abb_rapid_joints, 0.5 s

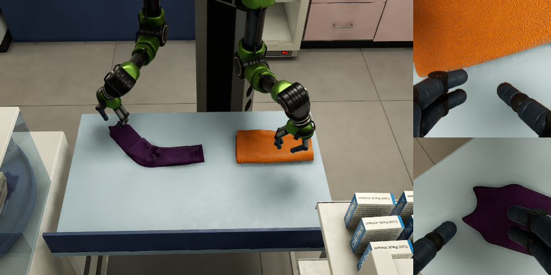R joints -18 -5 108 -41 -107 -90, 421 -180 169, 0 0 -100, -12 99 0, 52, tips 0 -35 145, 12 34 147, -12 34 147. L joints 50 -12 129 -21 -101 -138, 250 450 240, 0 -25 -97, -17 95 -25, 30, tips 0 24 146, 12 -23 147, -12 -23 147. Torso joints 658. Base. Camera 1238 735 1433, -56 -34 -76, -53 85 0
T_ROB_R: MoveAbsJ [-18.5,-4.7,108.2,-41.3,-107.4,-90.1], vmax, fine, tool0;
T_ROB_R: g_MoveTo 52.3;
T_ROB_R: Set_thumb [0.0,-35.3,145.3];
T_ROB_R: Set_index [11.5,34.0,146.8];
T_ROB_R: Set_middle [-11.5,34.1,146.7];
T_ROB_L: MoveAbsJ [50.4,-11.7,128.9,-20.8,-100.7,-138.4], vmax, fine, tool0;
T_ROB_L: g_MoveTo 30.1;
T_ROB_L: Set_thumb [0.0,24.1,145.6];
T_ROB_L: Set_index [11.5,-23.1,146.7];
T_ROB_L: Set_middle [-11.5,-23.0,146.7];
Set_torso [657.6];
Set_base [0.0,0.0,0.0];

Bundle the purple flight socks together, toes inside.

T_ROB_R: MoveAbsJ [-19.8,-5.0,104.3,-40.4,-106.1,-85.2], vmax, fine, tool0;
T_ROB_R: g_MoveTo 34.0;
T_ROB_R: Set_thumb [0.0,-25.8,145.3];
T_ROB_R: Set_index [11.5,23.8,146.9];
T_ROB_R: Set_middle [-11.5,24.9,146.8];
T_ROB_L: Set_thumb [0.0,24.5,145.4];
T_ROB_L: Set_index [11.5,-22.8,146.6];
T_ROB_L: Set_middle [-11.5,-23.3,147.2];
Set_base [0.1,0.0,0.0];
